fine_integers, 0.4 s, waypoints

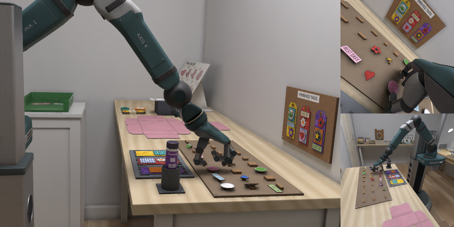R 44 -604 13, 0 0 -100, -5 -100 0, 27, tips 17 18 107, 16 77 108, 6 43 74. Base. Camera -951 -278 343, 97 -19 -17, -18 -98 4
4435,-60416,1348,31375,-722,-55,2728,1657,1777,10658,1604,7664,10759,647,4347,7413,0,0,0

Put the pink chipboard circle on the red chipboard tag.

4435,-60416,148,31361,-699,-22,2751,1652,1772,10657,1572,7653,10760,648,4348,7425,12,0,-1
